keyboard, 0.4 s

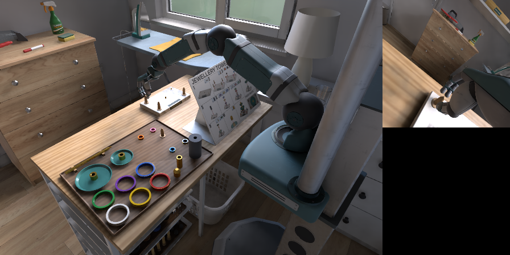R -236 639 1100, -3 100 0, -73 -3 69, 21, tips 15 29 124, 24 65 125, 7 65 125. Base. Camera 1534, 0 61 79, 100 0 0

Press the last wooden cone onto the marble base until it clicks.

> d1 r28 s77 q5
